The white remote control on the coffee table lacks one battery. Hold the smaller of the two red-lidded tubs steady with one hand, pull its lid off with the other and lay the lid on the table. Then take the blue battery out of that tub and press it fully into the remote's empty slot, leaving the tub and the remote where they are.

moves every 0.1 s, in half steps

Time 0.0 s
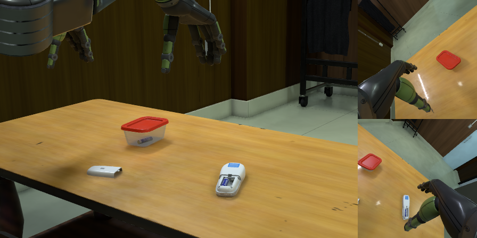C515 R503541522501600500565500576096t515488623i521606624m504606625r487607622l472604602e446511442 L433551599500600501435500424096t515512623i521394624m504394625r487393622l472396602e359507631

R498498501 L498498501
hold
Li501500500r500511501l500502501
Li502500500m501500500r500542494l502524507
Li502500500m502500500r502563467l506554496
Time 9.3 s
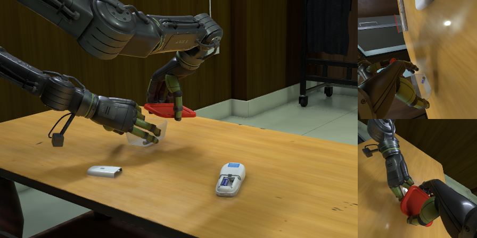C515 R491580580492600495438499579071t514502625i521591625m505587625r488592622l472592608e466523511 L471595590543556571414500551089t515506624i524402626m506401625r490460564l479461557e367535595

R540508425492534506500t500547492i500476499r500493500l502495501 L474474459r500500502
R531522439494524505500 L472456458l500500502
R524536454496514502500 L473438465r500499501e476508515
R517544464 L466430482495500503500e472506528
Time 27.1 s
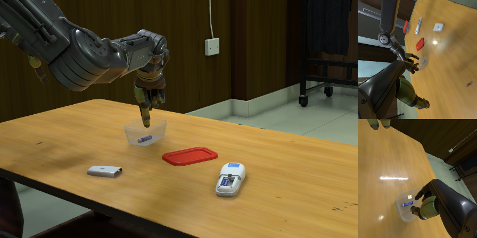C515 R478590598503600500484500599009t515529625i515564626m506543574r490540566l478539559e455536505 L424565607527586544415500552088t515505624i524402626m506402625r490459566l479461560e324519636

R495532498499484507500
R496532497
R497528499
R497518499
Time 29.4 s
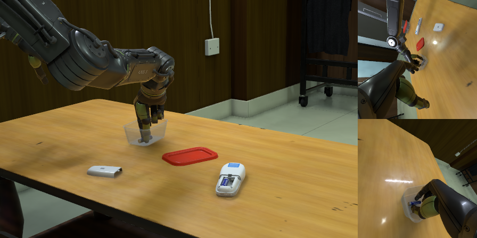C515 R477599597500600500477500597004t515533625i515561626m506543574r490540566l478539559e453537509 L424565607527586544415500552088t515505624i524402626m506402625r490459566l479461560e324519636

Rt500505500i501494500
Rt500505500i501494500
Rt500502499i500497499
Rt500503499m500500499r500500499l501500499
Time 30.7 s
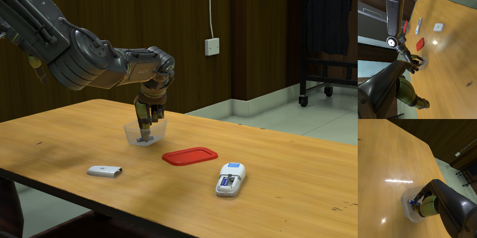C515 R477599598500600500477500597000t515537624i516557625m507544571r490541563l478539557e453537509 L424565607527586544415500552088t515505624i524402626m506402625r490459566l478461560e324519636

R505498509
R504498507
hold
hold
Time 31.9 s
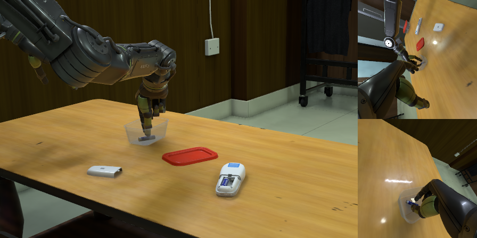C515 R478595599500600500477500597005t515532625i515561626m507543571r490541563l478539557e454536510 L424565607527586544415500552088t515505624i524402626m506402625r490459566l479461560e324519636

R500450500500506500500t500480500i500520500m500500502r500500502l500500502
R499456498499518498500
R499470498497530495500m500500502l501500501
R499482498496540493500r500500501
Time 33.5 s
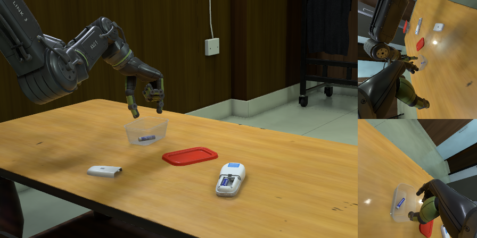C515 R479583597511598483583500555033t515514625i515580626m507543574r490541566l479539559e437545517 L423565607527586544415500552088t515505624i524402626m506402625r490459566l479461560e324519636

hold
hold
hold
R494510505498502501500e509494504
R491522509497504499500e514492509
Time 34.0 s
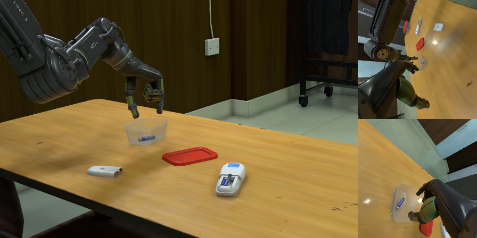C515 R479584598511598482584500554033t515514625i515580626m507543574r490541566l479539559e438545518 L423565607527586544415500552088t515505624i524402626m506402625r490459566l479461560e324519636

R491538509499504498500e501496511
R491550509499504498500
R493548504
R499540498
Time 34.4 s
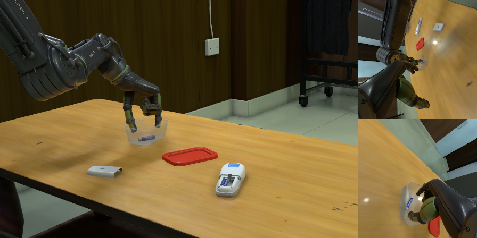C515 R478594600512597481586500552033t515514625i515580626m507543574r490541566l479539559e436544520 L423565607527586544415500552088t515505624i524402626m506402625r490459566l479461560e324519636

R501528497
R499514498
R499504498
hold
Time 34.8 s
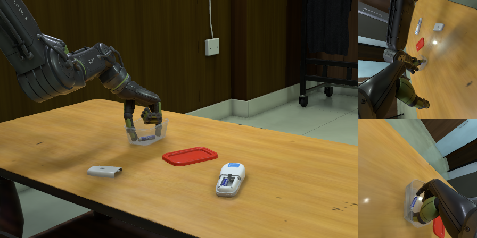C515 R478598599512597481585500552033t515514625i515580626m507543574r490541566l479539559e436545520 L423565607527586544415500552088t515505624i524402626m506402625r490459566l479461560e324519636

hold
hold
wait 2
R499500498
R499502498
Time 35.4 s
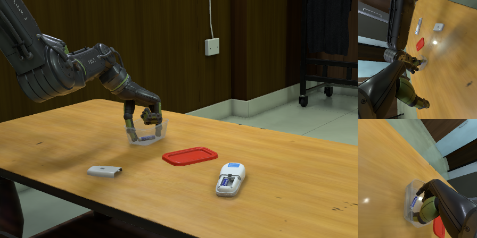C515 R478599599512597481585500552033t515514625i515580626m507543574r490541566l479539559e435545520 L423565607527586544415500552088t515505624i524402626m506402625r490459566l479461560e324519636

R500504500
R500504500
R499498498
Ri500501500
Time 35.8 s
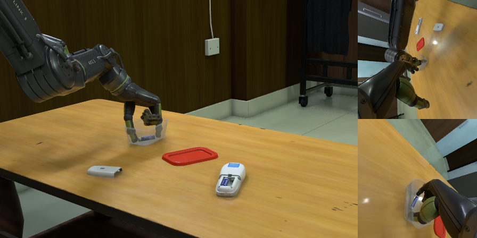C515 R478599599512597481585500552033t515514625i515580626m507543574r490541566l479539559e435545520 L423565607527586544415500552088t515505624i524402626m506402625r490459566l479461560e324519636

hold
hold
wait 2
R500498500500510500500
R500496500500518500500
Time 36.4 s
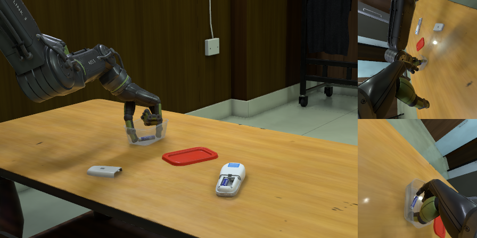C515 R478599599511597481587500549033t515514625i515580626m507543574r490541566l479539559e435545521 L423565607527586544415500552088t515505624i524402626m506402625r490459566l479461560e324519636

R498498501500516500500i499501499
R500498500500510500500
R500498500500506500500i499500500
Ri501500501
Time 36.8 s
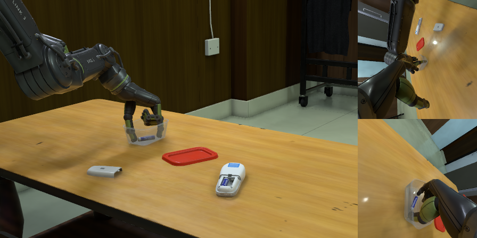C515 R478599599509597480591500541033t515514625i514581625m507543574r490541566l479539559e434545524 L423565607527586544415500552088t515505624i524402626m506402625r490459566l478461560e324519636

hold
hold
Rt500505500i500495500
hold
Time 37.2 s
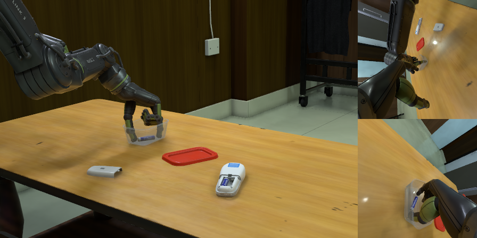C515 R478599599509597480591500541032t515515625i515580626m507543574r490541566l479539559e434545524 L423565607527586544415500552088t515505624i524402626m506402625r490459566l479461560e324519636

Rt500505500i500495500
Rt500504500i500494500
Rt500504500i500494500
Rt500501499i500497499
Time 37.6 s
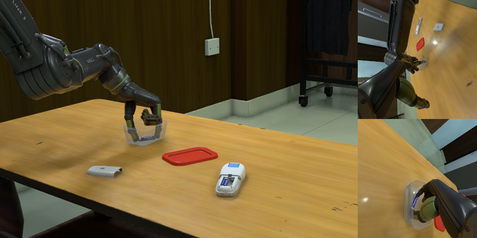C515 R478599599509597480591500541025t515519625i515575626m507543574r490541566l479539559e434545524 L423565607527586544415500552088t515505624i524402626m506402625r490459566l479461560e324519636

Rt500506499i501494499m500500499r500500499l500500499
Rm500500497r500500497l500500497
Rt500507499
Rm500500497r500500497l501500498
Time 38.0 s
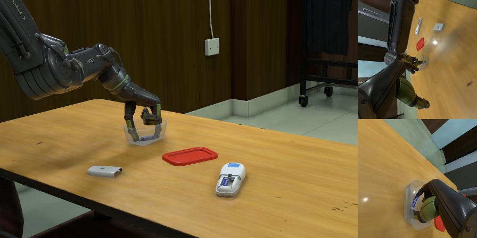C515 R478599599509597480591500541024t515519624i515574626m507543572r490541563l479539557e434545524 L423565607527586544415500552088t515505624i524402626m506402625r490459566l479461560e324519636

Ri500494499m500500497r500500497l501501498
Rm500500497l500501498
hold
Ri501494499m500501498r500501498l500500499
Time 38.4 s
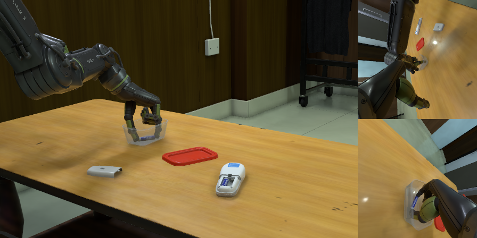C515 R478599599509597480591500541024t515519624i515574625m507544568r490541560l478540554e434545524 L423565607527586544415500552088t515505624i524402626m506402625r490459566l479461560e324519636

hold
hold
R499494498
R499488498
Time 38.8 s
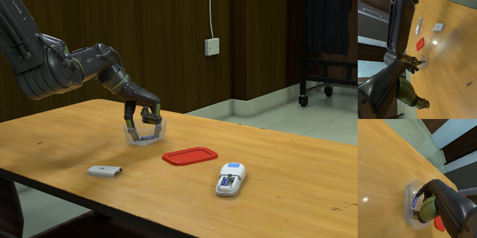C515 R478599599509597480591500541025t515519624i515574625m507545567r490541559l479540554e434545524 L423565607527586544415500552088t515505624i524402626m506402625r490459566l479461560e324519636

R500476500
R500462500
R500450500
R500446500
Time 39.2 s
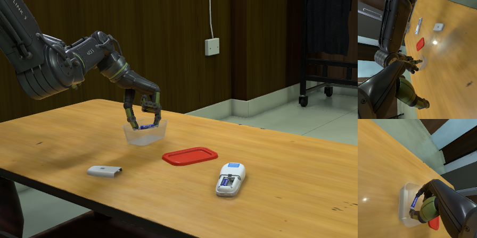C515 R478590599509597480591500541025t515519624i515574625m507545567r490541559l479540554e435544523 L423565607527586544415500552088t515505624i524402626m506402625r490459566l479461560e324519636

R500454500
R499468498
R499484498
hold
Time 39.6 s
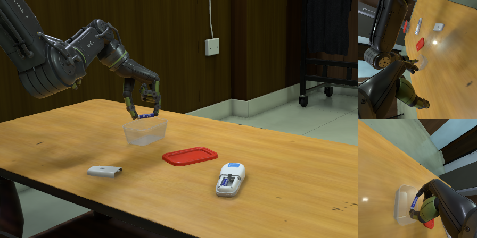C515 R478585599509597480591500541025t515519624i515574625m507545567r490541559l479540554e436544523 L423565607527586544415500552088t515505624i524402626m506402625r490459566l479461560e324519636

hold
R508498485500494500500e520498478
R516498469501490502500e530500458
R527498448503484505500e529502433
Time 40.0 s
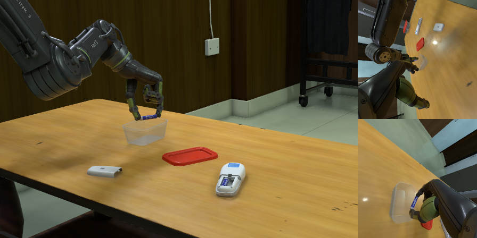C515 R480585595509598481589501546025t515519624i515574625m507545567r490541559l479540554e439544519 L423565607527586544415501552088t515505624i524402626m506402625r490459566l479461560e324519636

R536498430503478505500e531502412
R546498415505474506500e537494393
R551498406504470507500
R551496402504470507500
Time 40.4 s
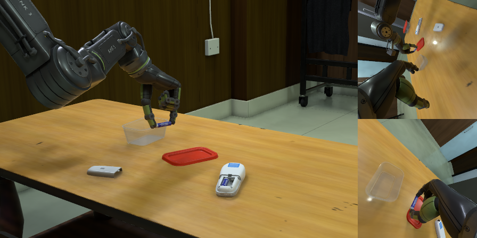C515 R490584576509598485577503564025t515519624i515574625m507545567r490541559l479540554e447542497 L424565607527586544415500552088t515505624i524402626m506402625r490459566l479461560e324519636

R551496402505470506500
R551496404505470506500
R551496404504470507500
R551496404504470507500
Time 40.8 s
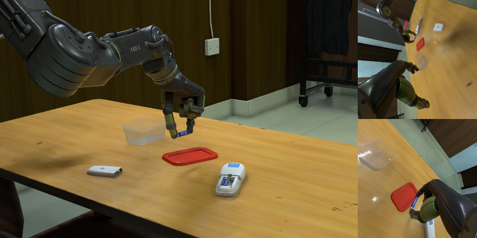C515 R502584554507599490559504580025t515519624i515574625m507545567r490541559l479540554e454531472 L424565607527586544415500552088t515505624i524402626m506402625r490459566l479461560e324519636

R551498402505470509500
R550498404505470509500
R551496404504468507500
R551494404504470507500
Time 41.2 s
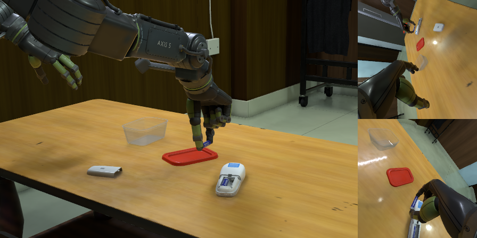C515 R513584533503600493539505592025t515519624i515574625m507545567r490541559l479540554e460514457 L424565607527586544415500552088t515505624i524402626m506402625r490459566l479461560e324519636

R552496405505470506500
R546496415505472506500
R537496429505474504500
R527496448502480504500
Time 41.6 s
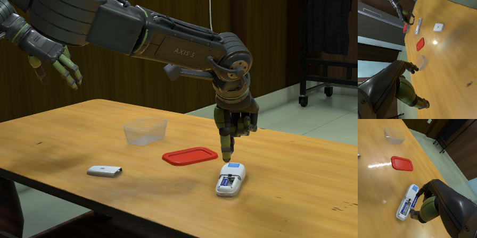C515 R523583515500600497520502598025t515519624i515574625m507545567r490541559l479540554e460510455 L424565607527586544415500552088t515505624i524402626m506402625r490459566l479461560e324519636

R517496467501488502500
R507498483501494502500
hold
Rt501506499
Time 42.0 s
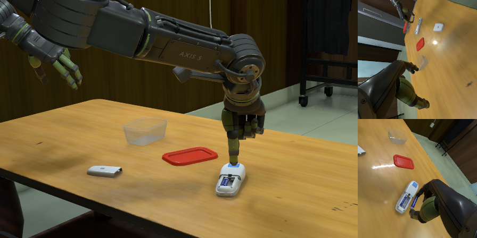C515 R525583512499600498516502599025t515519624i515574625m507545567r490541559l479540554e461511457 L424565607527586544415500552088t515505624i524402626m506402625r490459566l479461560e324519636

hold
R498498501
R496506502
R493516504
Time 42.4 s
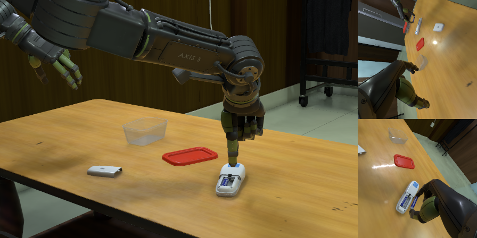C515 R524585512499600498516502599025t516519624i515574625m507545567r490541559l479540554e461512457 L424565607527586544415500552088t515505624i524402626m506402625r490459566l479461560e324519636

R491528505
R489536506
R490534503
R495526503
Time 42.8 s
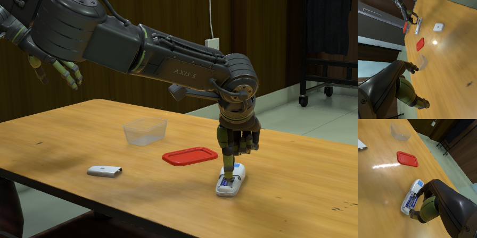C515 R522592512499600498516502599025t516519624i515574625m507545567r490541559l479540554e460516459 L424565607527586544415500552088t515505624i524402626m506402625r490459566l479461560e324519636

R498518501
R498510501
R497502499499500498500
R498498501
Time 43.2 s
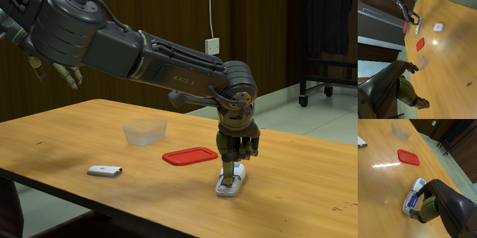C515 R522595513499600498516502599025t516519624i515574625m507545567r490541559l479540554e459518461 L424565607527586544415500552088t515505624i524402626m506402625r490459566l479461560e324519636

hold
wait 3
R500500500
R500502500
R498502501
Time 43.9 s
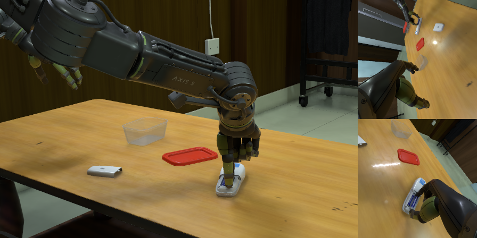C515 R523595513499600498516502599025t516519624i515574625m507545567r490541559l479540554e459518461 L424565607527586544415500552088t515505624i524402626m506402625r490459566l479461560e324519636

R498502501
R498498501
hold
hold
